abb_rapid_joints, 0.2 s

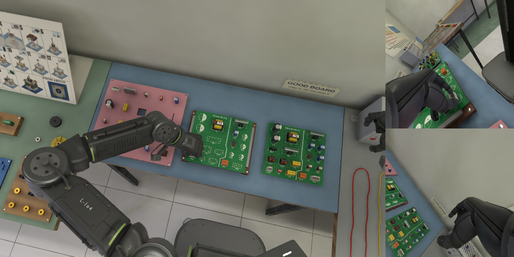R joints 153 59 -121 121 103 -69 44, 439 -199 357, 0 0 -100, 97 26 0, 29, tips 13 10 104, 12 68 105, 6 37 63, -8 34 56, -18 32 50. L joints 97 70 -118 120 114 -45 -57, 383 199 51, -1 0 -100, 0 100 0, 4, tips 12 -28 104, 13 -53 105, 5 -38 53, -8 -35 48, -18 -34 43. Torso joints 669. Base. Camera 152 145 1009, 31 7 -95, 22 -98 0
T_ROB_R: MoveAbsJ [153.0,59.0,-121.3,121.2,102.6,-69.0,44.0], vmax, fine, tool0;
T_ROB_R: g_MoveTo 29.5;
T_ROB_R: Set_thumb [12.5,10.2,104.3];
T_ROB_R: Set_index [12.1,68.0,105.1];
T_ROB_R: Set_middle [5.5,36.6,62.6];
T_ROB_R: Set_ring [-8.1,33.6,55.6];
T_ROB_R: Set_little [-17.8,32.5,50.1];
T_ROB_L: MoveAbsJ [96.7,69.8,-117.7,119.8,113.5,-45.2,-57.0], vmax, fine, tool0;
T_ROB_L: g_MoveTo 4.3;
T_ROB_L: Set_thumb [12.4,-28.2,104.1];
T_ROB_L: Set_index [12.8,-52.6,105.4];
T_ROB_L: Set_middle [5.5,-37.6,52.9];
T_ROB_L: Set_ring [-8.3,-34.7,47.6];
T_ROB_L: Set_little [-18.1,-34.3,43.4];
Set_torso [668.7];
Set_base [0.0,0.0,0.0];

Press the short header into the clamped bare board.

T_ROB_R: Set_thumb [12.5,10.3,104.3];
T_ROB_R: Set_index [12.1,68.4,105.1];
T_ROB_R: Set_middle [5.5,36.6,62.3];
T_ROB_R: Set_ring [-8.2,34.0,55.1];
T_ROB_R: Set_little [-17.6,32.5,50.3];
T_ROB_L: MoveAbsJ [96.1,69.5,-117.8,119.6,113.2,-44.4,-57.2], vmax, fine, tool0;
T_ROB_L: g_MoveTo 0.0;
T_ROB_L: Set_thumb [13.6,-41.2,99.6];
T_ROB_L: Set_index [14.7,-39.3,100.4];
T_ROB_L: Set_middle [5.4,-37.1,53.5];
T_ROB_L: Set_ring [-8.4,-34.7,47.8];
T_ROB_L: Set_little [-17.4,-34.2,43.9];
